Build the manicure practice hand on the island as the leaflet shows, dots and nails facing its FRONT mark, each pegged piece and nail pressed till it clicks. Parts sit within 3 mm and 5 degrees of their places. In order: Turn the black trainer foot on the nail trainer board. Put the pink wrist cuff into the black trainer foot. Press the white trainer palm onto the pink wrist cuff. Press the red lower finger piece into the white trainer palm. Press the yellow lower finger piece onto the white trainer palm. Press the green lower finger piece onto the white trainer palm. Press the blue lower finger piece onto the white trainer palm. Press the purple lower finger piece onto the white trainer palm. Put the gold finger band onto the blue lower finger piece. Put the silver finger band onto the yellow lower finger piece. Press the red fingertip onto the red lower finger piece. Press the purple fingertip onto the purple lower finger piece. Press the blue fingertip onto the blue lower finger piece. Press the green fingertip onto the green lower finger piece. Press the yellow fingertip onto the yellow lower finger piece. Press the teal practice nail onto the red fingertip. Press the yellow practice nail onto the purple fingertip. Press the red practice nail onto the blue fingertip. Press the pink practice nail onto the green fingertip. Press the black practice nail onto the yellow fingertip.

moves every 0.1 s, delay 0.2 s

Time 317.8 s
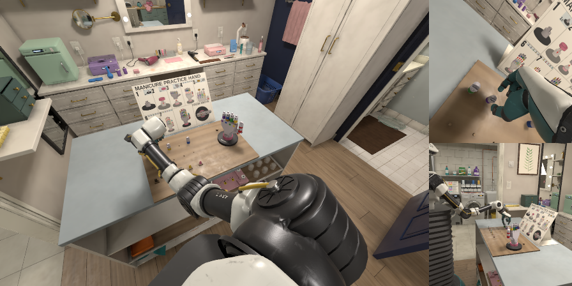C547 R430652385500600500454500589018t515523624i516570626m507544575r490540566l478539560e490615301 E452546

R500509501
R500515501500501500500
R500518500
R500517499
R500513499
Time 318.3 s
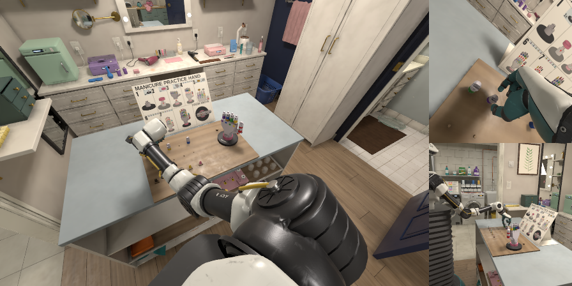C547 R430655386500600500454500589018t515523624i516570626m507544575r490540566l478539560e490615301 E452546

R500506499
hold
hold
hold
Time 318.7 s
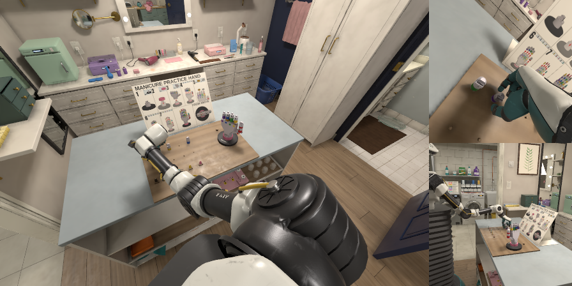C547 R430661386500600499455501589018t515523624i516570626m507544575r490540566l478539560e490615301 E452546

hold
Rt500504500i500495500
hold
Rt500504500i500494500
Rt500504500i500494500
Ri500494500
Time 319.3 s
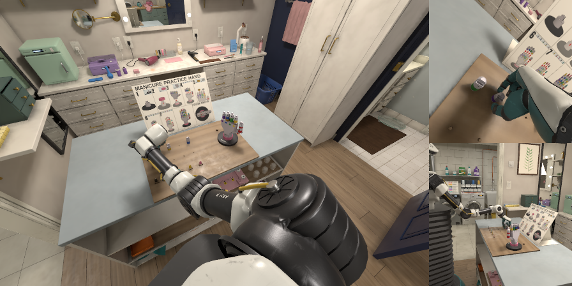C547 R430661386500600500455500589014t515526624i516566626m507544575r490540566l478539560e490615301 E452546

Rt500504500i500494500
Rt500504500i501494500
Rt500504499i501494498m500500499
Rt501515495i503484493m500500497r500500497l501501498
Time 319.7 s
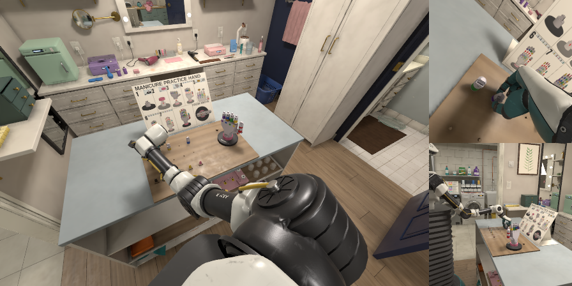C547 R430661386500600500455500589007t515530624i515560626m507544575r490540566l478539560e490615301 E452546

R500499498t503525490i505475488l501500497
Rt503529488i505473486m500500497r500500497l501500497
Ri505473487m500500497r500500497l501500497
R500495499m500500497r500500497
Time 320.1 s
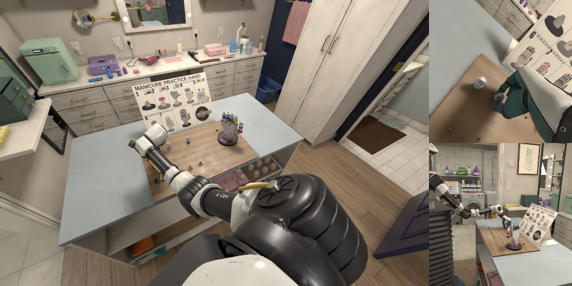C547 R430661386500600500455500589004t515531624i516557625m507544572r490540564l479539558e490615301 E452546

R500489499m500500497r500500497l500500498
R501479499501501500500i505472486m500500497r500500497l500500498
R504470500501504500500
R512464503500508500500t504527489m500500497r500501497l500501498
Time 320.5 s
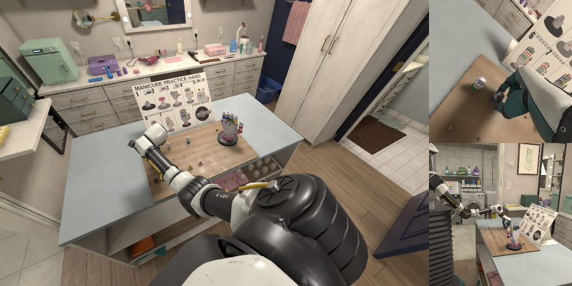C547 R430660386500600500455500589003t515532624i517558625m507544569r490540561l479539555e490615301 E452546

R525460509500512500500
R536460513500514500500m500500497l500501498
R543463515500515500500
R545466516499515500500m500501498r500501499l500501499
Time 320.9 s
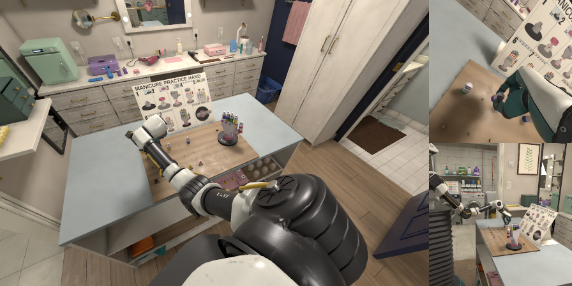C547 R435648388500600500463500593003t515532624i516558625m507544565r490541558l479540553e492615302 E452546

R546468516499516499500
R546469516500516499500
R547470517500516499500t505527489r499501499
R548472517500515499500
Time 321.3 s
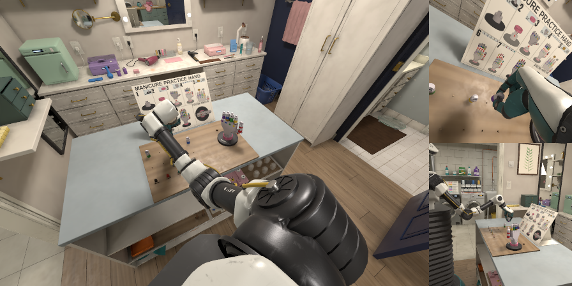C547 R452635394499600500483500599004t515532624i516558625m507545563r490542557l478541551e499615309 E452546

R549473518500514500500
R549474518500513500500
R550476517500514500500
R550477517500516499500
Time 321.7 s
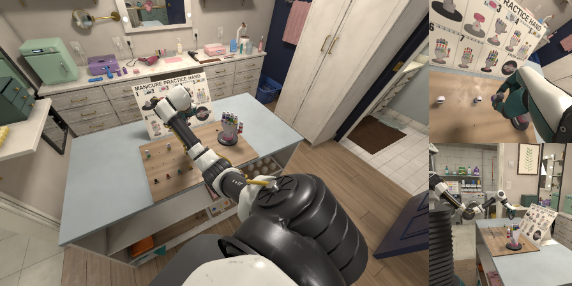C547 R473623402500600500506500600004t516532624i516558625m507545563r489542556l478541551e512611319 E452546

R550478518500518499500
R550479518500518500500
R551482518500518500500
R550487517500517499500
